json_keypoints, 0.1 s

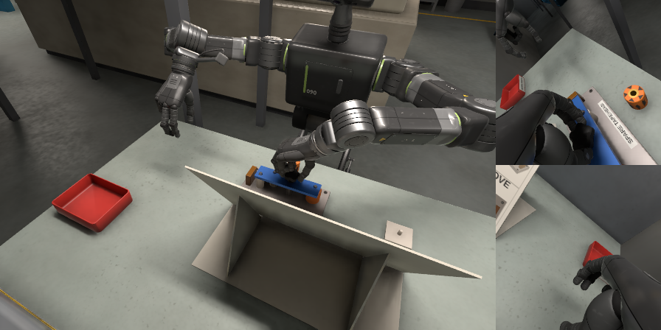R 521 -287 992, 0 0 -100, 100 0 0, 54, tips 15 12 125, 23 81 125, 6 81 125, -10 40 66, -22 39 60. L 509 33 939, 0 0 -100, 11 99 0, 29, tips 15 -25 124, 24 -69 125, 6 -68 125, -10 -43 56, -22 -42 51. Base. Camera 1004 149 1426, -66 -32 -68, -44 90 1
{"right": {"points": [521.1, -286.8, 1111.8, 483.6, -286.9, 991.9, 557.8, -286.9, 991.7], "thumb": [15.2, 12.2, 124.5], "index": [23.3, 81.5, 125.4], "middle": [6.3, 81.5, 125.2], "ring": [-10.3, 39.7, 65.8], "little": [-21.6, 39.1, 59.6]}, "left": {"points": [508.7, 32.9, 1059.2, 511.3, 57.7, 939.3, 506.1, 9.0, 939.1], "thumb": [15.0, -24.7, 124.3], "index": [23.8, -69.0, 125.1], "middle": [5.8, -68.4, 125.1], "ring": [-10.0, -43.3, 55.7], "little": [-21.9, -42.0, 51.2]}, "base": [0.0, 0.0, 0.000]}

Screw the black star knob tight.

{"right": {"points": [520.9, -287.3, 1112.1, 483.4, -287.2, 992.1, 557.9, -287.2, 992.0], "thumb": [15.8, 11.7, 124.5], "index": [23.3, 80.7, 125.4], "middle": [6.3, 80.7, 125.2], "ring": [-10.4, 39.7, 66.0], "little": [-21.3, 39.6, 59.0]}, "left": {"points": [507.6, 32.4, 1059.0, 517.6, 46.7, 939.1, 497.9, 19.1, 938.9], "thumb": [17.0, -55.7, 113.3], "index": [21.8, -54.0, 121.1], "middle": [5.6, -54.6, 120.0], "ring": [-10.1, -43.6, 55.5], "little": [-21.5, -42.0, 51.2]}}
